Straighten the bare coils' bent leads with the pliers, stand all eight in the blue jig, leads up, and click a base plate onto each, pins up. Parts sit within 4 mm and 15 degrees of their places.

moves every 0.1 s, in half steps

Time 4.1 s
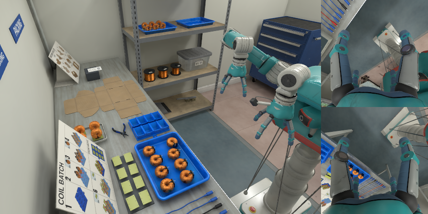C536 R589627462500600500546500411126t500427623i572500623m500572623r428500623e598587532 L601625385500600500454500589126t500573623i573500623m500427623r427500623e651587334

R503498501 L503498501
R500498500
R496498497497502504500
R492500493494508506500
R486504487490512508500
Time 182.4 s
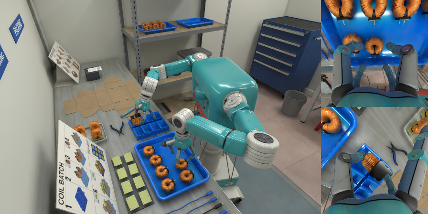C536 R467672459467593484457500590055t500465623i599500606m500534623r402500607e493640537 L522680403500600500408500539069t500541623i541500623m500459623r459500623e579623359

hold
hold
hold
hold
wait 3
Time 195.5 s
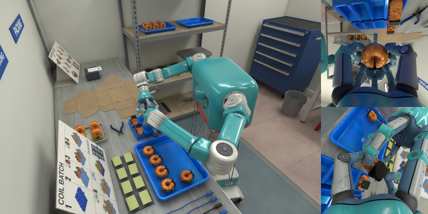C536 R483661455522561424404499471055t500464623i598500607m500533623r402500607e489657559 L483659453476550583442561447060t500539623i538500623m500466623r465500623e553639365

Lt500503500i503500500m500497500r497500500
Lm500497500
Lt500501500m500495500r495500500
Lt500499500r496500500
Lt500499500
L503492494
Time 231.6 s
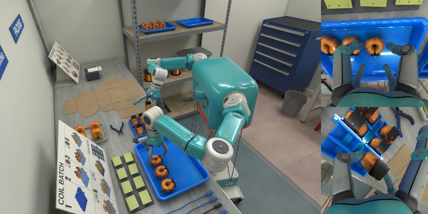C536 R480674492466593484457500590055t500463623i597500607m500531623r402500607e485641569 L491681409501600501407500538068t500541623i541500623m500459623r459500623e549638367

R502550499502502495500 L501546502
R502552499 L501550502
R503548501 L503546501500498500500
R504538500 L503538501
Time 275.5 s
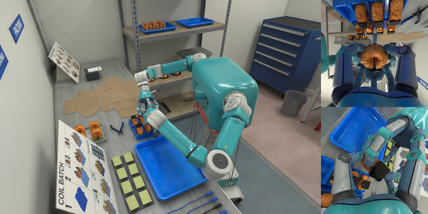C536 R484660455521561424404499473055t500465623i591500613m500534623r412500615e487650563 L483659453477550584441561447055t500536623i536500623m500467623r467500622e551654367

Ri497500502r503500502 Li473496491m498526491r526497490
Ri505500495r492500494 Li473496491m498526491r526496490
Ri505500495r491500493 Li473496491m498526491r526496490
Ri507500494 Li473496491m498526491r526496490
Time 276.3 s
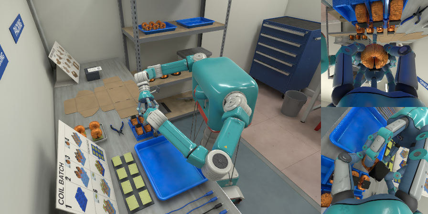C536 R484660455521562424404499473055t500465623i598500606m500534623r403500607e487650563 L483659454477550584441561447055t500536623i536500623m500467623r467500622e551654367

Li473496491m498526490r526496490
Li473496491m498526490r526496490
Li473496491m498526490r526496490
Li473496491m498526490r526496490
Li473496491m498526490r526496490
Lt500482494i475498492m498525491r525498491
L503498501t500491498i487498497m499512497r512498497
Lt500501500i500500501m500500501r500500501
Lt500501500i502500500m500498500r499500500
Lt500502500i503500500m500497500r498500500
Lt500503499i503500499m500497499r497500499
Lt500503500i503500500m500497500r497500500
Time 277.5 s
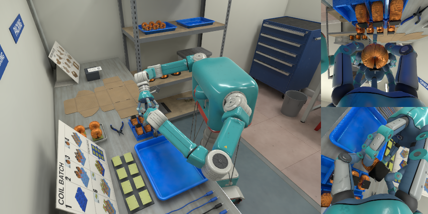C536 R484660455521562424404499473055t500466623i598500606m500534623r403500607e487650563 L483659454477550584441561447064t500540622i540500623m500463623r463500623e551654367

Li502500500
Lm500496500r497500500
Lr497500500
hold
L504488486
L510476465
R502500508 L512472452497510506500
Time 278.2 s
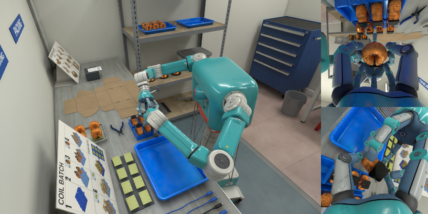C536 R484660455521562424404499473055t500466623i598500606m500534623r403500607e487650563 L484657450477550583441561447069t500541623i541500623m500459623r459500623e553653366

R499506519502502499500 L505476451495528516500
R500508525504512498500 L495488462492542523500
R510504522507522496500 L490500474489550526500
R520500519511530496500 L489504481490552528500
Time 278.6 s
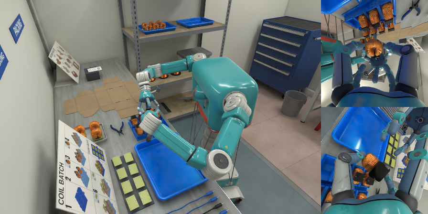C536 R484663459516564424402502481055t500466623i598500606m500534623r403500607e487650567 L483655441492552585421548463069t500541623i541500623m500459623r459500623e549653368

R523496517513534495500 L490506485490552528500
R521498518513534495500 L488506486489552529500
R522498520514534492500 L488506486488552527500
R522498520514536492500 L488506486488550527500
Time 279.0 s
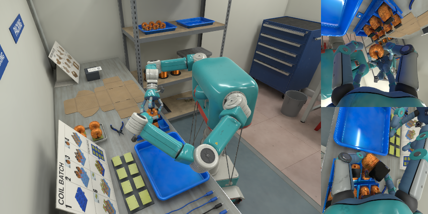C536 R487663463501570428400505503055t500466623i598500606m500534623r403500607e486645570 L481657438510558581405531490069t500541623i541500623m500459623r459500623e539652375

R521500518512536493500 L488506486489550529500
R521500518512536493500 L488506486490552528500e464466529
R523500517514536492500 L488504486490552528500e469446522
R523498517515536494500 L490504485490552528500e474438519
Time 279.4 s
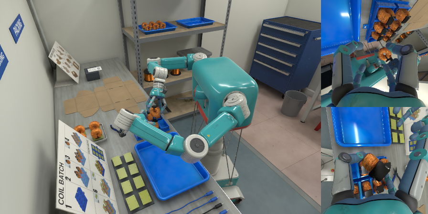C536 R492665467485578439406509534055t500466623i598500606m500534623r403500607e485639569 L478659435528569567405509530069t500541623i541500623m500459623r459500623e530645382

R523498517515536494500 L490504485489552529500e481442520
R523498517512536493500 L491504487489550529500e479444521
R523500517512536493500 L489506488490550528500e484444520
R521500518515536494500 L490506485490552528500e490452519
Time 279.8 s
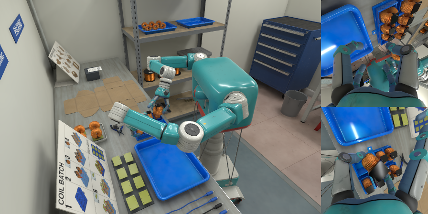C536 R496665471474584452419508558055t500466623i598500606m500534623r403500607e486635563 L476661431534580549422495563069t500541623i541500623m500459623r459500623e526633386

R521500518515536494500e505484468 L490504485489552529500e491458516
R522500515512536493500 L491504487489552529500e493468513
R520506516512534493500 L491508484490552528500e497486506
R513504511511532496500 L490504485490552528500e497490504
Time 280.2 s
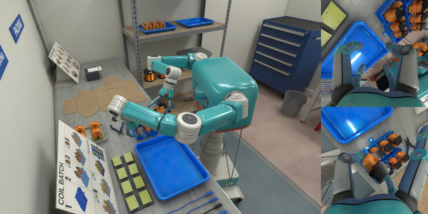C536 R499667475468589469438505578055t500466623i598500606m500534623r403500607e487631556 L473663427531590529454488588069t500541623i541500623m500459623r459500623e525626389

R514514508511528496500 L492506486490552528500e500494500
R509518504509522495500 L491506487490552528500e506494494
R504518503507518496500 L491506487490550528500e510490490
R503514501505514497500 L492506486489552529500e512496484
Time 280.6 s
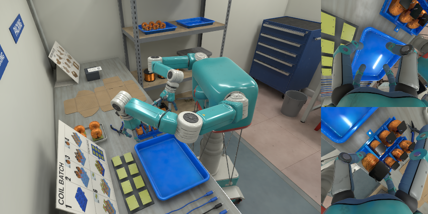C536 R500671476466592481452501588055t500466623i598500606m500534623r403500607e488632551 L470665424520597512493489599069t500541623i541500623m500459623r459500623e526624388

R504508500504510498500 L491506484489552529500e515498482
R503502501 L480522481491548525500
R503502501 L465550474493542520500
L453554473496528514500
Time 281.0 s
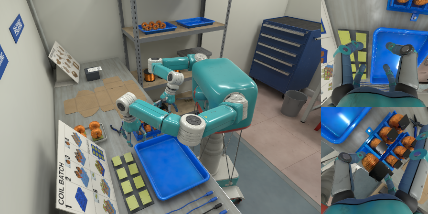C536 R500673477466593484457500590055t500466623i598500606m500534623r403500607e488633550 L465671419503600501529498596069t500541623i541500623m500459623r459500623e528626386

L457556476499514507500
L467544482499506503500
L478530489
L490514494500502500500
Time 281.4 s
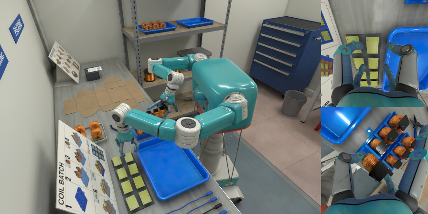C536 R501673476466593484456500590055t500466623i598500606m500534623r403500607e488633550 L457681415501600500536500593069t500541623i541500623m500459623r459500623e524631388

L497504499
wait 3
L502496499
hold
hold
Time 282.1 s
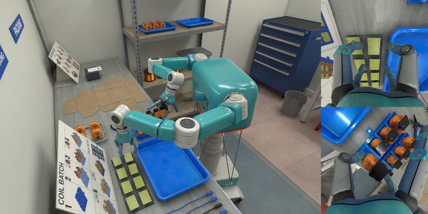C536 R501673476466593484456500590055t500466623i598500606m500534623r403500607e488633550 L456682415501600500536499593069t500541623i541500623m500459623r459500623e524632389

L503496501
hold
hold
R503494501
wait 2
R501498502
R501514502
R503532501501500502500
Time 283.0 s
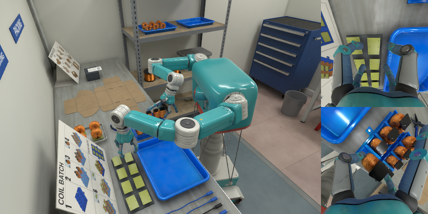C536 R501676477466593484456500590055t500466623i598500606m500534623r403500607e488634550 L456682415501600500536499593069t500541623i541500623m500459623r459500623e524632389

R503548501
R503554501
R501550502
R503540501
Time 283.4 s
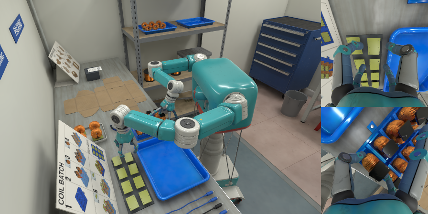C536 R501686477466593484456499590055t500466623i598500606m500534623r403500607e488640550 L456682415501600500536499593069t500541623i541500623m500459623r459500623e524632389

R503528501
R503516501
R503506501
hold
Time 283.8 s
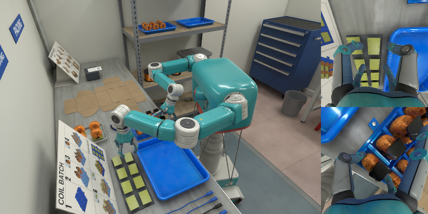C536 R501691477466593484456499590055t500466623i598500606m500534623r403500607e488643550 L456682415501600500536499593069t500541623i541500623m500459623r459500623e524632389

hold
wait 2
R500498500
R500500500
R503502501
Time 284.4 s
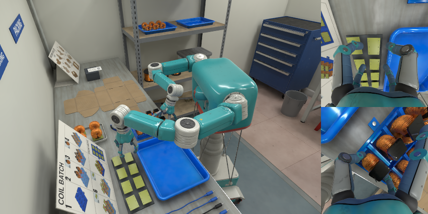C536 R501692477466593484456499590055t500466623i598500606m500534623r403500607e488643550 L456682415501600500536499593069t500541623i541500623m500459623r459500623e524632389

R503502501
R503502501
R501502502
R501504502
R502498499
hold
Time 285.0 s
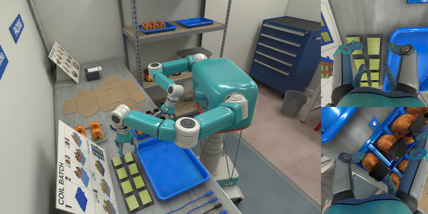C536 R501692477466593484456500590055t500466623i598500606m500534623r403500607e488644551 L456682415501600500536499593069t500541623i541500623m500459623r459500623e524632389

hold
R501498502
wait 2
R501498502501502502500t500517495m500476492r499500499 L500516500t500495500i496500500m500504500r504500500
Rt500505499m500493499r499500500 L500536500498502501500i493500499m500507499r507500499
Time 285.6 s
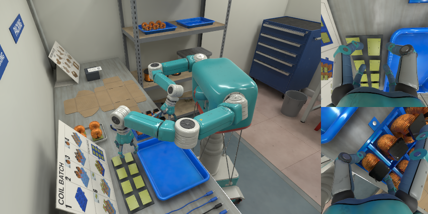C536 R501692477466593484457500590055t500466623i598500606m500534623r403500607e488644550 L456684415500600500536500593068t500540623i540500623m500459623r460500623e524633389

Rt500499500m500501500r499500500 L500546500t500497500i497500500m500503500r503500500
R501494502t500498500m500502500r501500501 L499544503t500495499i493500499m500507499r507500499
R503472501t500497500m500503500r500500499 L501534502t500499500i501500500m500500501r499500500
R499444503t500497500m500505500r499500499 L502520499i501500500m500499500
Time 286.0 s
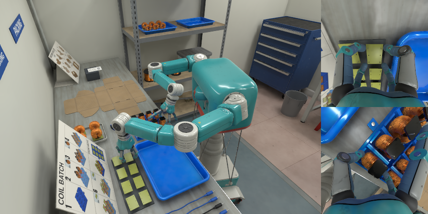C536 R501688477465593484457499590061t500462623i598500606m500537623r403500607e488642550 L456694415500600500537500593057t500535623i535500623m500465623r465500622e524637389

R489424517t500492500i499500501m500508500r501500500 L502506499
R474418540t500494500r501500501 Lm500499500r499500501
R458430560499500498500i498500502r502500502 L501498502t500501500
R446446576
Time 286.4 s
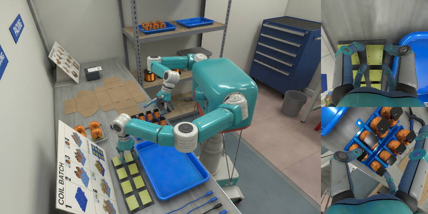C536 R493674486466593484457500590074t500456623i597500608m500544623r403500608e486634559 L456695415500600500537500593059t500536623i537500623m500463623r463500623e524638389

R441456583
R440456586m500501500
R441456583
R441458583
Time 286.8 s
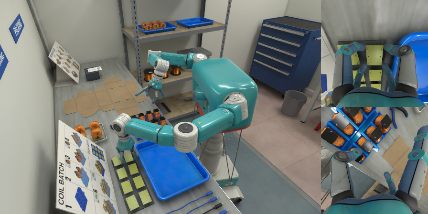C536 R480665504466593484457500590075t500456623i596500608m500544623r404500608e486630580 L456695415500600500537500593060t500537623i537500623m500463623r463500623e524638389

R441458583
R441458583
R441456583
R443458579
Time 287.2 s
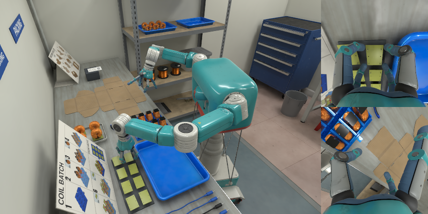C536 R467656522466593484457499590075t500456623i596500608m500544623r404500608e490628597 L456695415500600500537500593060t500537623i537500623m500463623r463500623e524638389

R452464570
R460470556
R474478540
R484486525
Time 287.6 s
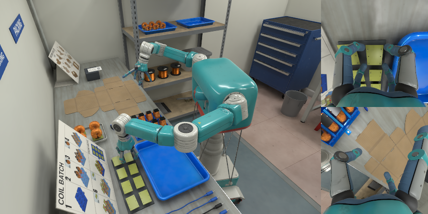C536 R460651532466593484457499590075t500456623i596500608m500544623r404500608e494626606 L456695415500600500537500593060t500537623i537500623m500463623r463500623e524638389

R493492513
hold
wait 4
R502498499
hold
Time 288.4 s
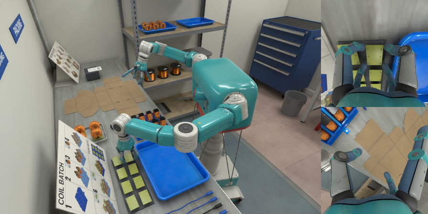C536 R459651533466593485457499590075t500456623i596500608m500544623r404500608e495626607 L456695415500600500537500593060t500537623i537500623m500463623r463500623e524638389

R502498499
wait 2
Lt500496500i496500500m500504500r505500500
Lt500490500i490500500m500505500
Lt500493500i494500500m500505500r506500500
Lt500495500i495500500m500505500r506500500
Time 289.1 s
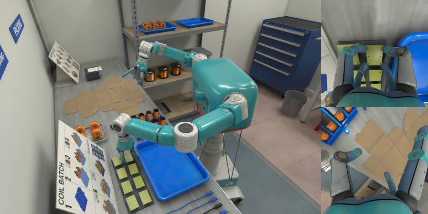C536 R459651533466593485457499590075t500456623i596500608m500544623r404500608e495626607 L456695415500600500537500593049t500530623i531500623m500467623r468500623e524638389

Lt500501500i496500500m500505500r505500500
Lt500499500i499500500m500501500r502500500
Lt500496499i494500498m500507498r507500498
Lt500491497i489500496m500512496r512500495
Lt500491497i486500495m500514495r514500495
Lt500491497
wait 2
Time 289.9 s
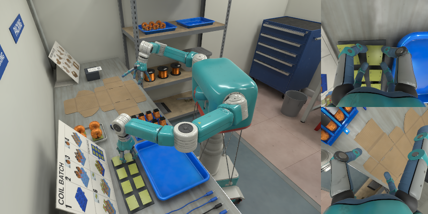C536 R459651533466593485457499590075t500456623i596500608m500544623r404500608e495626607 L456695415500600500537500593047t500529623i530500623m500468623r469500624e524638389

L503484501
L502468499
L502448499
L502438504
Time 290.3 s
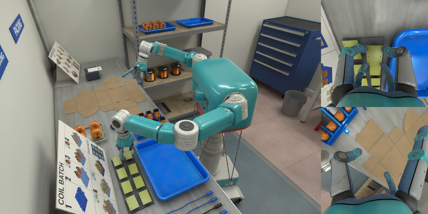C536 R459651533466593485457499590075t500456623i596500608m500544623r404500608e495626607 L456687415500600500537500593047t500529623i530500623m500468623r469500624e524635389

L502426524
L503424546
L506436572501498502500
L505454588501496502500
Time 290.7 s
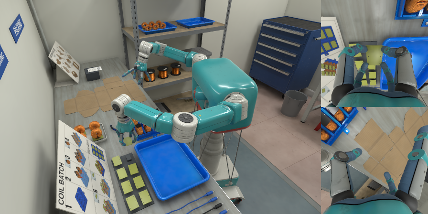C536 R459651533466593485457499590075t500456623i596500608m500544623r404500608e495626607 L457674426499600500536500593047t500529623i530500623m500468623r469500624e522628392

L507468599500496500500
L507474604500496500500
L507480604
L509486603500498500500
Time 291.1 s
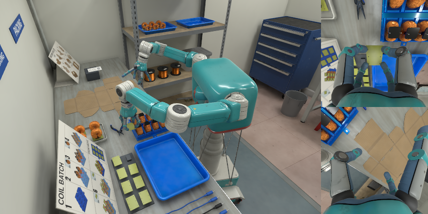C536 R459651533466593485457499590075t500456623i596500608m500544623r404500608e495626607 L458669448500600500534500594047t500529623i530500623m500468623r469500624e516625403

L508494601
L507500595
L506502581
L505502568
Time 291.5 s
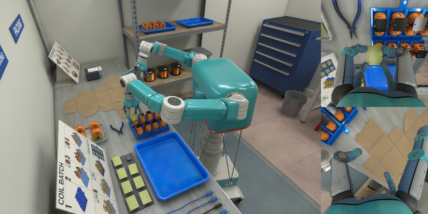C536 R459651533466593485457499590075t500456623i596500608m500544623r404500608e495626607 L459670467500600500534500594047t500529623i530500623m500468623r469500624e512625416

L504500548
L502498529
L502498512
hold
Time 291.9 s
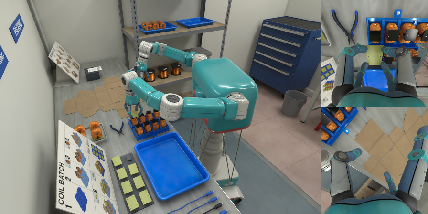C536 R459651533466593485457499590075t500456623i596500608m500544623r404500608e495626607 L459670473500600500533500594047t500529623i530500623m500468623r469500624e510625422

hold
hold
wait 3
L495506516
L490516531
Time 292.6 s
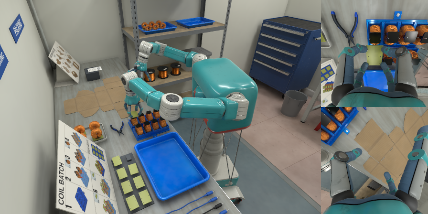C536 R459651533466593485457499590075t500456623i596500608m500544623r404500608e495626607 L458671475500600500534500594047t500529623i530500623m500468623r469500624e510626423

L489522538
L489524534
L492522523
L497516511
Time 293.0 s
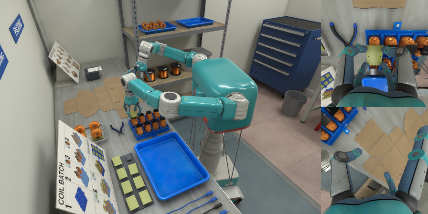C536 R459651533466593485457499590075t500456623i596500608m500544623r404500608e495626607 L456677481500600500534500594047t500529623i530500623m500468623r469500624e509628431

L500506504
hold
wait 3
L502498499
L502500499
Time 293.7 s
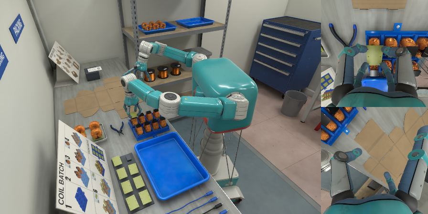C536 R459651533466593485457499590075t500456623i596500608m500544623r404500608e495626607 L456677481500600500534500594047t500529623i530500623m500468623r469500624e509629431

L502504499
L500504500
L500504500
L503504501
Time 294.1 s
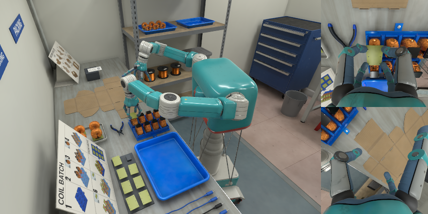C536 R459651533466593485457499590075t500456623i596500608m500544623r404500608e495626607 L456679481500600500534500594047t500529623i530500623m500468623r469500624e509630431

L503506501
L502506499
L503506501
L503504501
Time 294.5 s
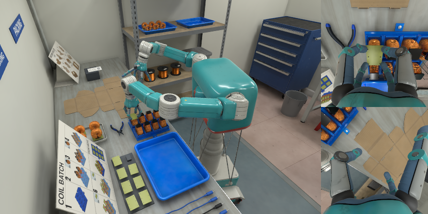C536 R459651533466593485457499590075t500456623i596500608m500544623r404500608e495626607 L456681481500600500534500594047t500529623i530500623m500468623r469500624e509631431

L502506499
L500506500
L502498499
hold
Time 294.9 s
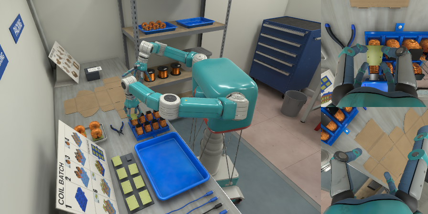C536 R459651533466593485457499590075t500456623i596500608m500544623r404500608e495626607 L456681481500600500534500594047t500529623i530500623m500469623r470500623e509631431

L500498500
hold
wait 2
L503498501
L503502501
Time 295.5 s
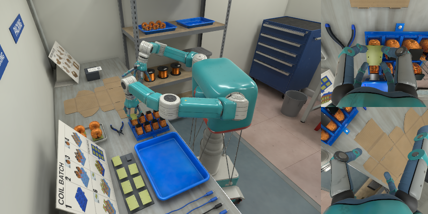C536 R459651533466593485457499590075t500456623i596500608m500544623r404500608e495626607 L456681481500600500534500594047t500529623i530500623m500469623r470500623e509631431

L504506503
L503512501
L503516501
L503520501
